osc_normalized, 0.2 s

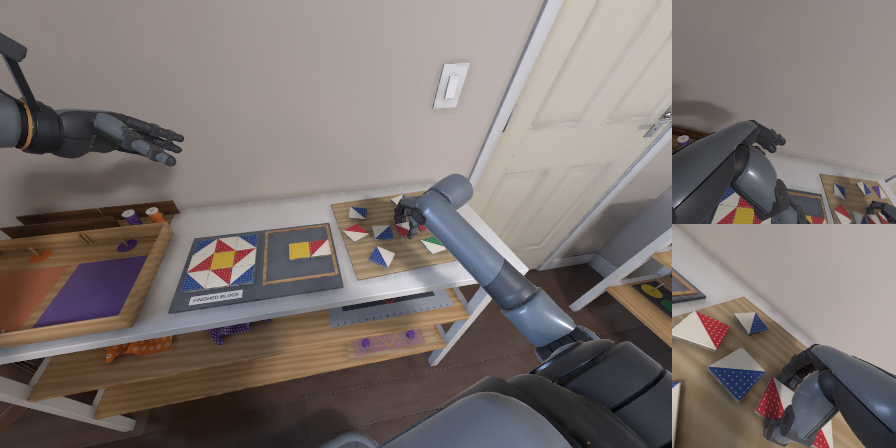R 538 -437 24, 1 0 -100, 99 -17 1, 51, tips 17 10 124, 26 78 125, 6 79 125, -13 40 63. L 607 78 338, -7 -81 -58, -99 -3 17, 96, tips 17 13 122, 29 -106 124, 6 -107 125, -18 -107 121. Camera 126 -32 531, 68 -29 -68, -39 -92 0

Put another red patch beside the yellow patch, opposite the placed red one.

[-0.001, 0.001, 0.006, 0.000, 0.000, 0.000, 0.25, 0.003, 0.006, -0.003, 0.000, -0.005, -0.006, 0.000, 0.000, 0.000, 0.000, 0.000, -0.008, 0.000, 0.000, 0.000, 0.000, 0.000, 0.000, -1.00, 0.000, 0.000, 0.000, 0.000, 0.000, 0.000, 0.000, 0.000, 0.000, 0.000, 0.000, 0.000]
